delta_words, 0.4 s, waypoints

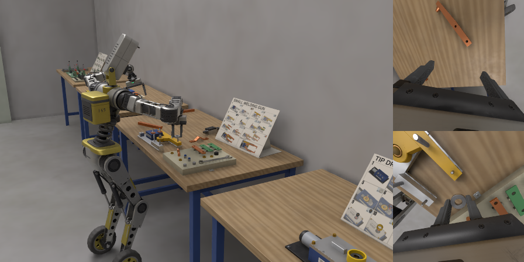R -114 712 2169, 0 100 1, 100 0 -1, 35. L -439 605 2787, 26 97 -2, -97 26 0, 110. Base. Camera 1664, 0 30 95, 100 0 0

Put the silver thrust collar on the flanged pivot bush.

R left 99 down 1 away 123 ccw 1 close 35 L right 0 B500500500
